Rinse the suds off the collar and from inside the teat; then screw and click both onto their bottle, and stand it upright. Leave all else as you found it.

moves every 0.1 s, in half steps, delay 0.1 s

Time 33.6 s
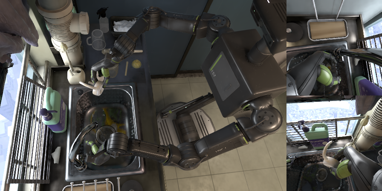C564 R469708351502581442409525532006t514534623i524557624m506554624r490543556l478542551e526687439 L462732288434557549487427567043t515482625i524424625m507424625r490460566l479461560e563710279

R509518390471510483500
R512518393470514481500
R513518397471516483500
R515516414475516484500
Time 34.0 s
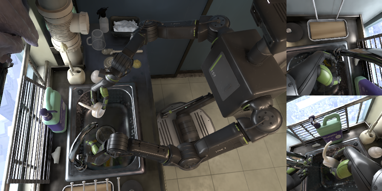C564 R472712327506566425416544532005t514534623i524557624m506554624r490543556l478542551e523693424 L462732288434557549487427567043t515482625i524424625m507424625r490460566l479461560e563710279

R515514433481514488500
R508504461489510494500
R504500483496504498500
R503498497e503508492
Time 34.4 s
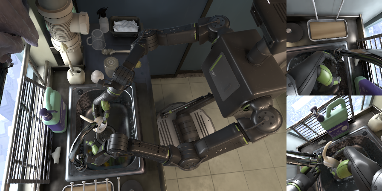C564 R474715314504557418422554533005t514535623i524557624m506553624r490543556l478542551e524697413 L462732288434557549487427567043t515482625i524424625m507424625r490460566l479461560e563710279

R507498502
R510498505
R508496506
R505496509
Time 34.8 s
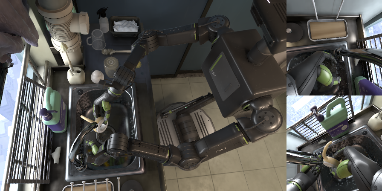C564 R475715314504557418422554533005t514535623i524557624m506553624r490543556l478542551e524698413 L462732288434557549487427567043t515482625i524424625m507424625r490460566l479461560e563710279

R501498510
R497498508
R493498504
R492496500t505518493i498492497
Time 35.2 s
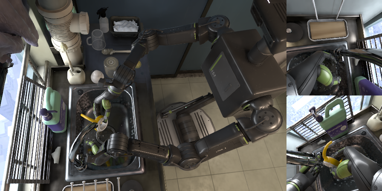C564 R474715316504557418422554533005t514535623i524557624m506553624r490543556l478542551e524698414 L462732288434557549487427567043t515482625i524424625m507424625r490460566l479461560e563710279

R496496496
R500496494
R503498495
R506498498
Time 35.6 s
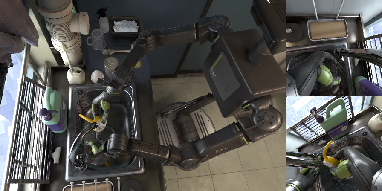C564 R473715315504557418422554533004t515536623i523556623m506553624r490543556l478542551e524697413 L462732288434557549487427567043t515482625i524424625m507424625r490460566l479461560e563710279

R507498502t503511497m500497499
Rt499500501i500499501m500499499
Rt499498502i501500501m500499500
Rt499499501i500499501
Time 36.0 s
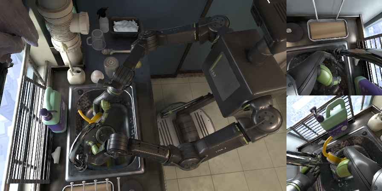C564 R474715315504557418422554533000t517543621i523554624m506551623r490543556l478542551e524698413 L462732288434557549487427567043t515482625i524424625m507424625r490460566l479461560e563710279

Rt499501500i500498500m500498500
hold
Rt500502499i500497499
Rt500503499
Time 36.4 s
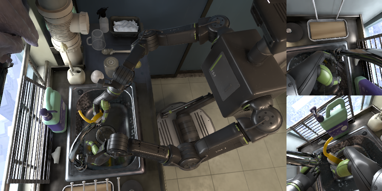C564 R474715315504557418422554533000t516542622i523554624m506551624r490543556l478542551e524698413 L462732288434557549487427567043t515482625i524424625m507424625r490460566l479461560e563710279

R503498503
hold
hold
R503496500m500498499
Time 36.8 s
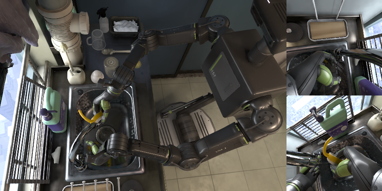C564 R474715315504557418422554533000t516542622i523553624m506551624r490543556l478542551e524698413 L462732288434557549487427567043t515482625i524424625m507424625r490460566l479461560e563710279

hold
L503500500
L503508500
L503514500
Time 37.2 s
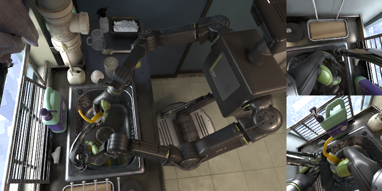C564 R474715315504557418422554533000t516542622i523553624m506550624r490543556l478542551e524698413 L462732288434557549487427567043t515482625i524424625m507424625r490460566l479461560e563710279

L504516502
L504516502
L504520502
L503522503
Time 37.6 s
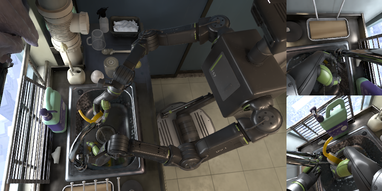C564 R474714315504557418422554533000t516542622i523553624m506550624r490543556l478542551e524698413 L462735288434557549487427568042t515482625i524424625m507426624r490460566l479461560e564712279

L503522503m499496502
L501520504
L501520504m499495502e503504497
L504518504
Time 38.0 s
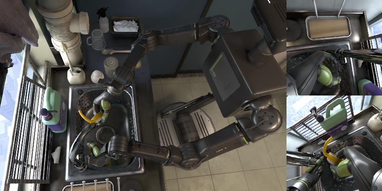C564 R474715315504557418422554533000t516542622i523553624m506550624r490543556l478542551e524698413 L462739288434557548487428568041t515482625i524424625m506428625r490460566l479461560e565713279

L502516506m500493502
Lm499491502
Lm499489503
Lm499487503
